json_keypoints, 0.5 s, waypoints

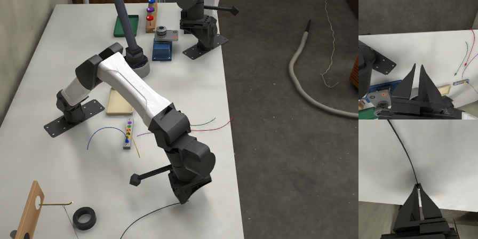R 545 -252 821, 24 16 -96, -87 48 -14, 7. L 173 198 919, 18 -15 -97, 55 -80 23, 13. Camera 974 -610 1701, -54 45 -72, 66 76 -2
{"right": {"points": [515.8, -271.4, 936.4, 556.1, -258.3, 823.3, 532.9, -245.6, 819.6]}, "left": {"points": [150.9, 216.1, 1035.5, 182.2, 184.6, 922.8, 163.7, 211.3, 915.1]}}

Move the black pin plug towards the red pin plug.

{"right": {"points": [473.8, -182.7, 1044.8, 512.5, -171.6, 931.3, 497.0, -159.2, 929.0]}, "left": {"points": [151.0, 216.1, 1035.7, 182.4, 184.5, 923.0, 163.9, 211.2, 915.3]}}
